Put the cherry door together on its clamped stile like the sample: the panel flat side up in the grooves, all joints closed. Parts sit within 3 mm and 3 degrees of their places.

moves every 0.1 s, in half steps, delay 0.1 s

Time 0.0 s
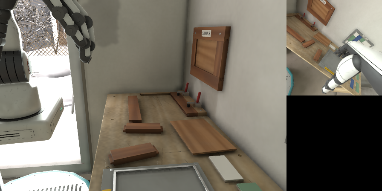C518 R450513347500600500598500520136t521485675i530648677m506649678r482650673l460647646e378444430

hold
R500502500
R500512500e500512500
R499524501e500526500
R500536503e500538500
R501544501e500542500
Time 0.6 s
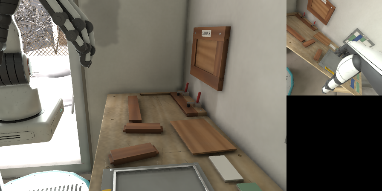C518 R450516346500600500598500520136t521485675i530648677m506649678r482650673l460647646e378447430

R500554500e500544500
R500548500e500542500
R500540500e500542500
R501538501e499542501
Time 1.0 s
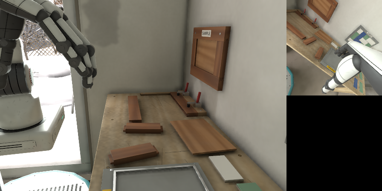C518 R450526346500600500598500520136t521485675i530648677m506649678r482650673l460647646e378456430

R500540503e499542501
R499540501e500540500
R500540500e500540500
R500540500e500540500
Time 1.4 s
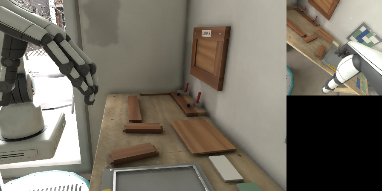C518 R450535347500600500598500520136t521485675i530648677m506649678r482650673l460647646e378465430

R501540501e500540500
R500540500e500542500
R500540500e500542500
R499538501e500542500
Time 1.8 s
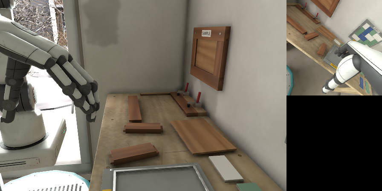C518 R450544347500600500598500520136t521485675i530648677m506649678r482650673l460647646e378474430

R500538503e499540501
R501538501e500540500
R500532500e500540500
R500522500e500536500
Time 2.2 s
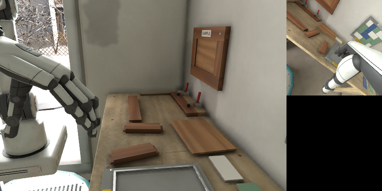C518 R450553347500600500598500520136t521485675i530648677m506649678r482650673l460647646e378483430

hold
hold
hold
hold
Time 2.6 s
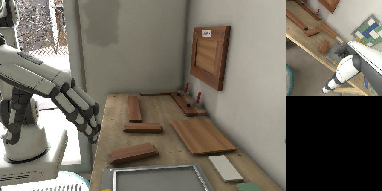C518 R450556347500600500598500520136t521485675i530648677m506649678r482650673l460647646e378487430

hold
R516506521500488500500t500502501i500498501m500498500r500498500l500499501
R535512544500476500500t500507501i500493501m500492500r500492500l500495503
R551518565501466501500t500511501i500488501m500488500r500488500l500492504
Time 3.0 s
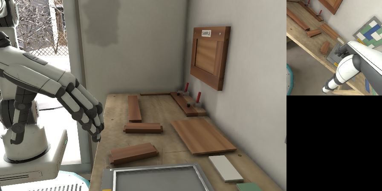C518 R452557349500600500597500526136t521486676i530646678m506648678r482648673l460646646e378487430

R560520575503458500500t500513500i500492499m500488500r500488500
R565520581503454500500t500512500i500496498m500488500r500488500l501493503
R567520583503454500500t500512500i500494499m500488500r500488500
R565522584504454502500t500514500i500488500m500488500r500488500l500495502
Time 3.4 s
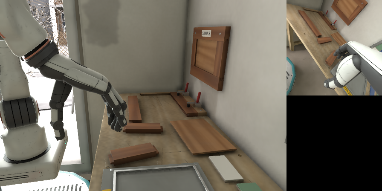C518 R465561366498600501584501554109t521502676i530634678m506631678r482631673l461636651e380487427

R567522583506454500500t500513500i500488500m500488500r500488500l500492503
R567522583504454499500t500510500i500488500m500489500r500490500l500488503
R567522583504454499500t500503500i500495500m500495500r500495500l500488502
R565520581503454500500t500502500i500495500m500497500r500497500
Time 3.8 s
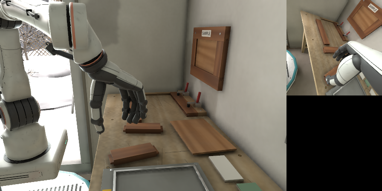C518 R479566383496600501560502580079t521517676i530618678m506616678r482617673l461624655e387488420

R567520583504454502500i500498500l500496500
R565520581504456502500t500511500i500494500m500496500
R565522581503456500500t500501500i500499500m500499500
R563520581503456500500i500499500
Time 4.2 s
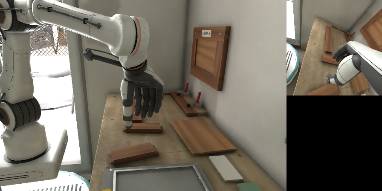C518 R494571401493600500529502596069t522523677i530614678m506613678r482615673l461618655e400490415

R559522574503460500500
R541526552503472500500
R523530531501484499500
R508520512503494497500
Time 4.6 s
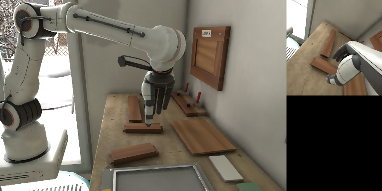C518 R504576415492600499503501600073t521519676i530614678m506614678r482615673l461618655e416496414

hold
hold
hold
hold
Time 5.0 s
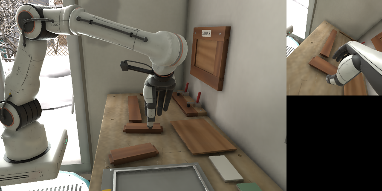C518 R505578416493600500501500600073t521519676i530614678m506614678r482615673l461618655e418496414

hold
hold
R497496500
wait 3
R500512500
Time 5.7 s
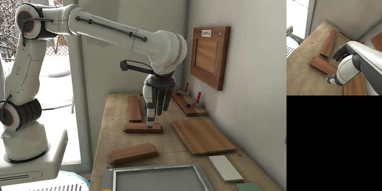C518 R505578416493600500502500600073t521519676i530614678m506614678r482615673l461618655e417496414

R500526500
R500532500
R500528500
R500528500
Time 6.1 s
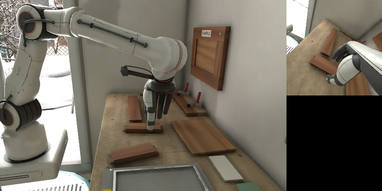C518 R505582416493600500502500600073t521519676i530614678m506614678r482615673l461618655e418497414

R499524501
R499512501
hold
Rm500502501
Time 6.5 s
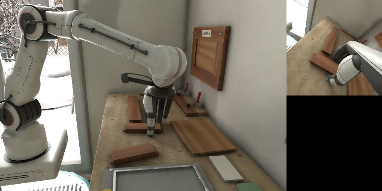C518 R505586416493600501502499600073t521519676i530614678m506613677r482615673l461618655e419497414

Rm499503501
Rt500503500i500497500m499499501r500497500l500497500
R499500499t500508500i500492500m500493501r500492500l500491500
R499494499t500512500i500488500m500489501r500488500l500488500
Rt500511500i500488500m500488500r500488500l500488500
Rt500510500i500488500m500488500r500488500l500488500
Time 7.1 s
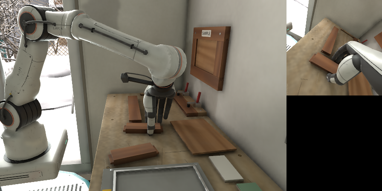C518 R505586416493600501501499600058t521526676i530606678m506606678r482607673l461609655e419497414

Rt500509500i500494500m500489500r500490500l500494500
Rt500504499i500498499m500500499r500499500l500497500
Rt501520495i500492497m500499498r500497499
Rt502534490i500485496m500495497r500496499
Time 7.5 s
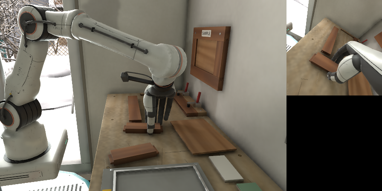C518 R505586416493600500502500600046t522530677i530598678m506597679r482597673l461599655e419497414

Rt502535489i499482495m500492497r500495499
R497492500t502536489i499478495m500489497r501494498l500499500
R499468501500502500500t501535490l500497500
R498446504500506500500i500477494m501489497
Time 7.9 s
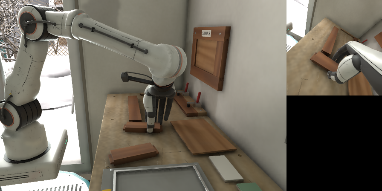C518 R505586416493600500502500600044t523534676i529599678m505599678r482598673l460598655e419497414

R502448517500522500500i500478494r500496499
R503464530500538500500
R504482537500546500500
R502492538500548500500
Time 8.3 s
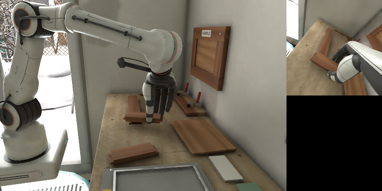C518 R506576419493600501518500598043t523534676i530599678m506598678r482597673l460596655e413494416

R502498538501548499500
R502500536500548497500
R502500536500548497500
R502498536500546497500t500536489
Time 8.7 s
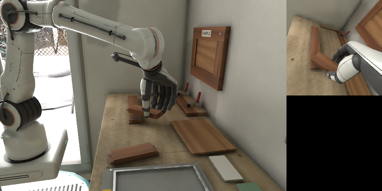C518 R507575427493600503552501586043t523534676i530599678m506598678r482597673l460596655e401490421

R501498534500542497500
R501500531500540497500
R503500530500538497500
R501498528500536497500
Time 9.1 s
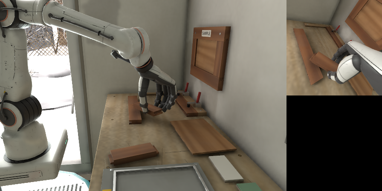C518 R508575435494600505576501565043t523534676i530599678m506598678r482597673l460596655e391488424

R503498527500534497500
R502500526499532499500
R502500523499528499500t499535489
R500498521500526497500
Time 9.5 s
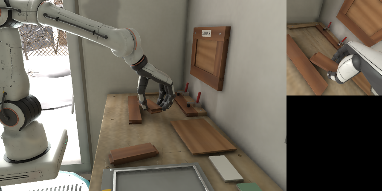C518 R509576440496600506591501542043t523534676i530599678m506598678r482598673l460596655e383487426

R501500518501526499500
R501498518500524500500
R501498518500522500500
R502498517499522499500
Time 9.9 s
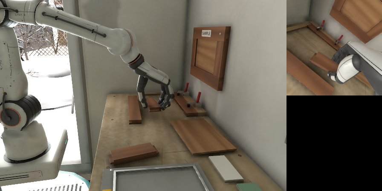C518 R510576445498600507597500524043t521534676i530598678m506598678r482597673l460596655e379487426

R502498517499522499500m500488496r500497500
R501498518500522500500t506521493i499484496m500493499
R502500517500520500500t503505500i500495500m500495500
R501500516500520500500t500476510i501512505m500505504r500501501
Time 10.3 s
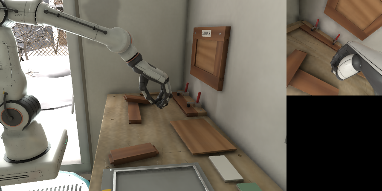C518 R510575449499600507600500507000t521565667i529579673m506587674r482592672l460596655e378487426

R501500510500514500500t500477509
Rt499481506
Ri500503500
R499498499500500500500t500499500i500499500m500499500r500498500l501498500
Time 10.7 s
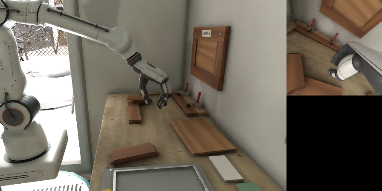C518 R511576451500600507600500497026t521543677i530591678m506591678r482593673l460596655e378487426

R495498507499506501500t500495500i500505500m500504500r500504500l501504500
R491494519497514503500t500489500i500510500m500510500r500510500l500510500
R487492528496518504500t500485500i500515500m500515500r500514500l500515500
R487492531496522504500t500483500i500516500m500517500r500515500l500516500
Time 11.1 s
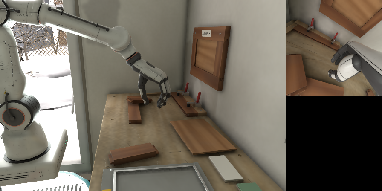C518 R510575453499600506600501492038t521537677i530596678m506596678r482597673l461600655e378487426

R486494535494526505500t500486500i500514500m500514500r500514500l500513500
R481492542494530505500
R481492547493534507500
R481494550492536510500
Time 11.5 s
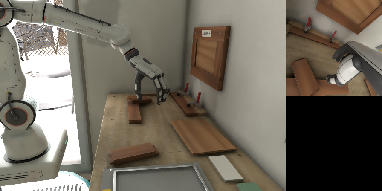C518 R506574460497600502596504472074t521519677i530614678m506615678r482615673l461618655e380487426

R479498551494536511500
R478502553495536510500
R478504553497538511500
R478506553496538514500
